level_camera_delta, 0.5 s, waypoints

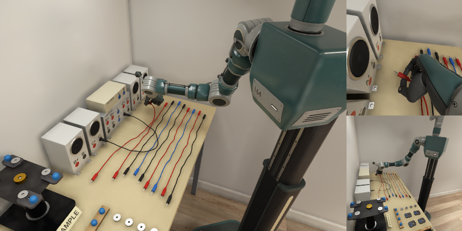R -100 727 1060, -38 91 16, 64 14 76, 2, tips 18 34 106, 18 58 108, 7 45 64, -10 42 57, -22 42 52. Base. Camera 776, 3 60 80, 100 -4 0

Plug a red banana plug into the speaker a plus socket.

R462513505495462504498t501503499i500496498m500500499r500500500l500499501 B500500500
